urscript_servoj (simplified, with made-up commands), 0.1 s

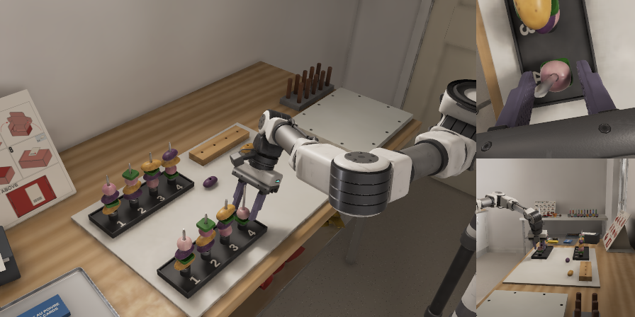R joints -72 99 103 124 -71 -90 49, 650 177 898, 9 41 -91, 98 -21 1, 45. Torso joints 670. Base. Camera 304 924 1643, 36 -73 -58, -88 -47 5
servoj([-1.2600, 1.7323, 1.8049, 2.1589, -1.2356, -1.5650, 0.8519])
rq_move(150)
set_torso([0.670])
set_base([0.000, 0.000, 0.0000])

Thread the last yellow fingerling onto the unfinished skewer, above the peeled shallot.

servoj([-1.2355, 1.7459, 1.7684, 2.1733, -1.2738, -1.5986, 0.8261])
